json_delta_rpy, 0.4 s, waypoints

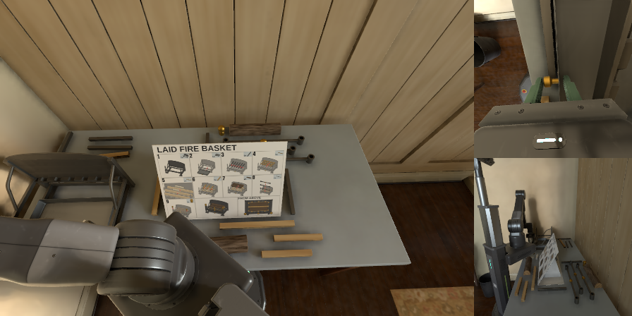R 411 208 38, -1 -1 -100, 65 -76 0, 40. Base. Camera -124 -53 810, 34 -43 -83, -78 -62 0

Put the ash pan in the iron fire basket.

{"arm": {"position": {"x": -24.4, "y": 33.1, "z": 31.8}}}
